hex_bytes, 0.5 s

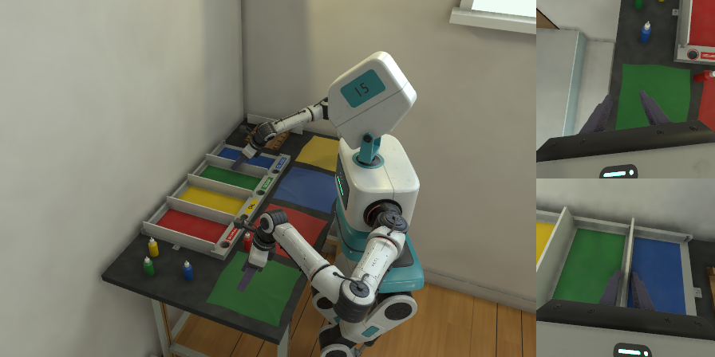R -132 1205 1707, -53 82 22, 38 0 92, 26. L -63 1099 961, -34 94 4, 13 0 99, 64. Base. Camera 2058, 1 60 80, 100 -1 0

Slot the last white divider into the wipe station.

918823667800800800CB68008008008008008007FF800800800
